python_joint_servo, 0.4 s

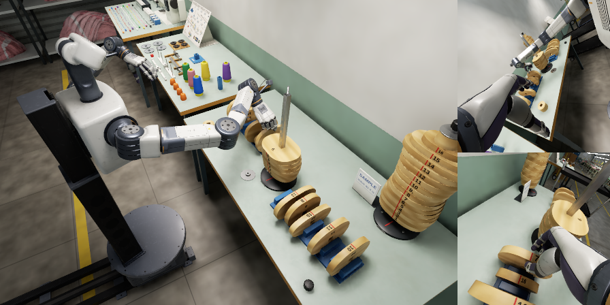R joints 77 25 -74 62 37 -109 136, 698 -301 157, 28 -6 -96, -23 -97 0, 17, tips 15 25 125, 15 69 126, 7 44 74, -10 40 66, -21 39 59. L joints 7 69 26 130 121 -78 -26, 355 251 334, 12 -32 -94, -32 88 -34, 96, tips 15 12 123, 21 -106 124, 4 -106 125, -13 -107 122, -28 -104 102. Torso joints 593. Base. Camera -110 -998 998, 44 58 -69, 76 -65 -6
right.servo_j([1.342, 0.436, -1.299, 1.081, 0.654, -1.910, 2.378])
right.gripper.move(0.017)
right.move_thumb(0.015, 0.025, 0.125)
right.move_index(0.015, 0.069, 0.126)
right.move_middle(0.007, 0.044, 0.074)
right.move_ring(-0.010, 0.040, 0.066)
right.move_little(-0.021, 0.039, 0.059)
left.servo_j([0.117, 1.196, 0.456, 2.262, 2.114, -1.361, -0.447])
left.gripper.move(0.096)
left.move_thumb(0.015, 0.012, 0.123)
left.move_index(0.021, -0.106, 0.124)
left.move_middle(0.004, -0.106, 0.125)
left.move_ring(-0.013, -0.107, 0.122)
left.move_little(-0.028, -0.104, 0.102)
torso.move(0.593)
base.move(0.000, 0.000, 0.000)

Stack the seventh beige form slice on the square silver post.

right.servo_j([1.327, 0.434, -1.312, 1.072, 0.655, -1.887, 2.392])
right.gripper.move(0.016)
right.move_thumb(0.015, 0.024, 0.125)
